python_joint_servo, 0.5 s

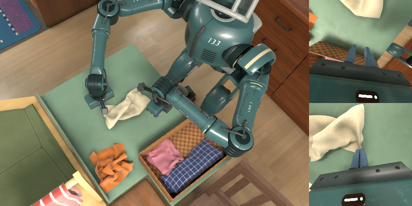R joints 94 18 -103 69 -82 81 -37, 554 -90 26, 0 0 -100, 100 -5 0, 2. L joints 96 35 -87 112 98 -94 -2, 395 102 110, -1 -1 -100, -98 -18 1, 26. Torso joints 248. Base. Camera 734 437 1212, -28 -31 -91, -79 61 4
right.servo_j([1.639, 0.313, -1.789, 1.212, -1.437, 1.411, -0.642])
right.gripper.move(0.002)
left.servo_j([1.675, 0.613, -1.510, 1.960, 1.704, -1.646, -0.034])
left.gripper.move(0.026)
torso.move(0.248)
base.move(0.000, 0.000, 0.000)

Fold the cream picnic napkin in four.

right.servo_j([1.646, 0.425, -1.791, 1.244, -1.443, 1.414, -0.685])
right.gripper.move(0.000)
